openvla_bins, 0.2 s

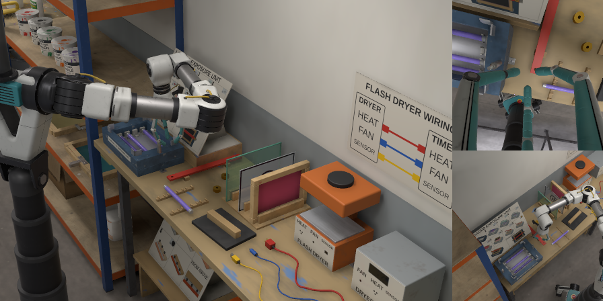R -205 -38 2385, 7 83 56, 28 52 -81, 33, tips 0 -22 200, 20 11 199, -20 11 199. Base. Camera 1331, 1 -86 -50

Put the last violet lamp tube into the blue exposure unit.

134 149 107 128 178 164 48 128 128 128 128 128 128 128 128 128 128 128 128
